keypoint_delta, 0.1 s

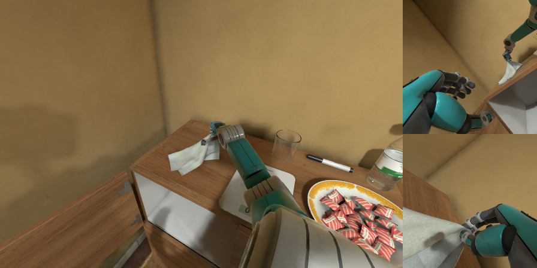R 43 353 535, -12 87 48, -17 -50 85, 0, tips 9 31 79, 13 38 82, 3 39 82, -8 35 81, -18 36 72. L -207 363 40, 34 56 76, -3 81 -59, 34, tips 10 -9 82, 14 -53 83, 2 -53 83, -8 -54 80, -18 -55 72. Head -60 33. Camera 1223, 0 55 84, 100 0 0

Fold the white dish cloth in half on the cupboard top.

R503490495500501498497502497t503509496i500491497m501498499r500501500 L500500500500504498500497503t500500500i500500500m500500500r500500500l500500500
